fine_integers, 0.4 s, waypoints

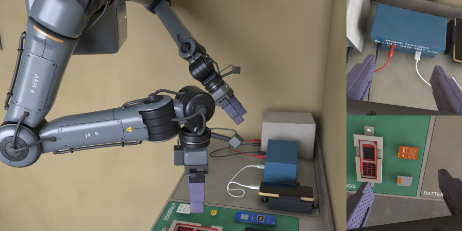R 247 -204 184, 1 1 -100, -2 -100 -1, 94. L 439 279 201, 61 -19 -77, -29 -96 0, 80. Base. Camera 188 -970 623, 2 95 -31, 100 -3 -3
24721,-20382,18381,-31347,316,-111,9400,43873,27904,20129,28262,-4237,10244,8045,0,0,0

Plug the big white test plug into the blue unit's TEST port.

done
